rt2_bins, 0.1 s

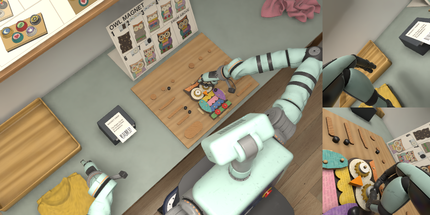R 424 -280 35, 3 3 -100, 81 59 4, 3, tips 14 27 91, 15 48 92, 5 38 53. L 400 334 191, -1 0 -100, -100 0 1, 81, tips 13 10 103, 18 -89 104, 3 -90 105. Base. Camera 76 344 1431, 27 -27 -93, -67 -74 2

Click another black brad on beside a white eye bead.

0 128 128 128 128 128 128 242 128 125 129 128 130 129 128 128 128 128 128 128 128 128 128 0 128 128 128 128 128 128 128 128 128 128 128 128
